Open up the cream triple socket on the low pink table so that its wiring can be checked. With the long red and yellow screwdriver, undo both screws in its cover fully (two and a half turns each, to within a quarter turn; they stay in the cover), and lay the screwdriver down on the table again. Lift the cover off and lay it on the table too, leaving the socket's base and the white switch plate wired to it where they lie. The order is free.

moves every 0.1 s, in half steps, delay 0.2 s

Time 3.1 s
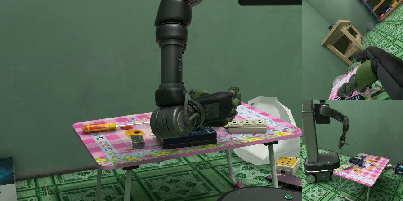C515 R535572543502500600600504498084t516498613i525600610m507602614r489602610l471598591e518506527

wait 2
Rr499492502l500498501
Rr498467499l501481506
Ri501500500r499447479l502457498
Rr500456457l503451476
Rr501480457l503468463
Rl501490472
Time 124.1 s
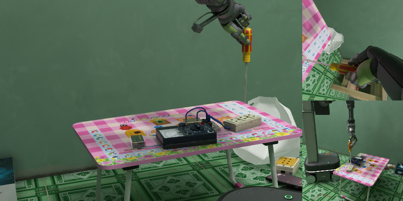C515 R565553607568573501500498600019t517534612i527569614m507570614r488547556l476543553e540442568

R498508499500500500500
hold
hold
hold
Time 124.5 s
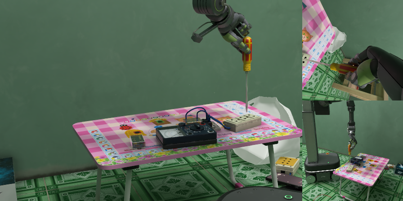C515 R565557607568573501500499600019t517534612i527569614m507570614r488547556l476543553e540445568

R501498498500484500500
R501500498501470498500
R501508496500462497500
R501514496500464497500
R501510496500478500500
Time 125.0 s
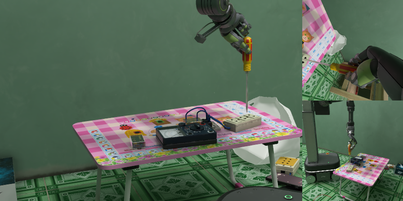C515 R565557607568573510487499599019t517534612i527569614m507570614r488547556l476543553e537446567

hold
R498498499500498500500
R500498500
hold
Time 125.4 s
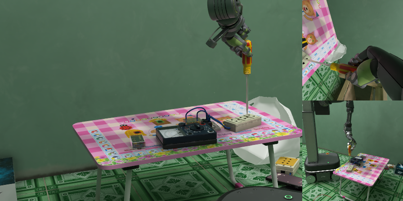C515 R565559607566572519474499596019t517534612i527569614m507570614r488547556l476543553e536448566

hold
R501500498
hold
R501502498
R498502499
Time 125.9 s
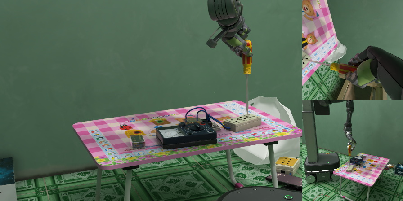C515 R565559607567572519473500596019t517534612i527569614m507570614r488547556l476543553e537448566

R498504499
hold
R501502498
R501504498
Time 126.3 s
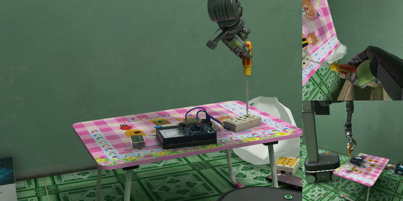C515 R565560607567572519473499596019t517534612i527569614m507570614r488547556l476543553e536449566

R501504498
R500498497
hold
R500498500
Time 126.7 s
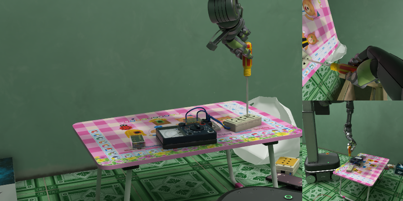C515 R565560607567572519473499596019t517534612i526569614m507570614r488547556l476543553e536449566

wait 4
R501500498
hold
hold
hold
R498496499
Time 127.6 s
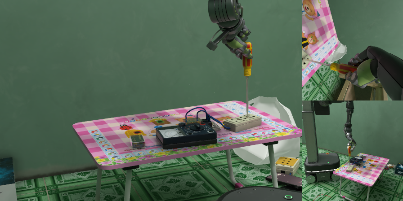C515 R565560607567572519473499596019t517534612i527569614m507570614r488547556l476543553e536449566

R500494497500498500500
hold
R501496498500496500500
R500498497
R500500497
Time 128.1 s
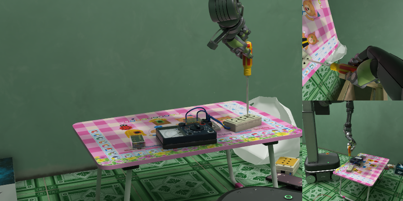C515 R565560607566572520472500596019t517534612i527569614m507570614r488547556l476543553e536449566

R498502499
R500502500
hold
R501502498
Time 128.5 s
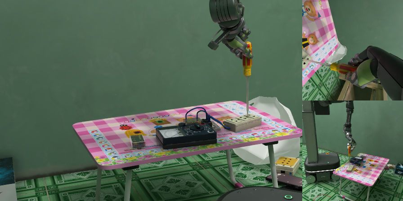C515 R565560607566572520471499596019t517534612i526569614m507570614r488547556l476543553e536449566

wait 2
R500498497
R500494497
R500494500
R499494502
R497498500
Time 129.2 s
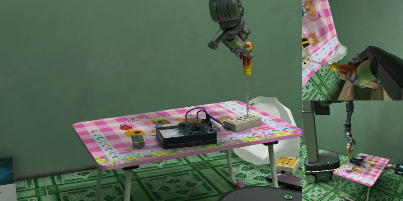C515 R565560607566572520471500596019t517534612i527569614m507570614r488547556l476543553e536449566

R498500499
R500502497
R501502498
R500502500
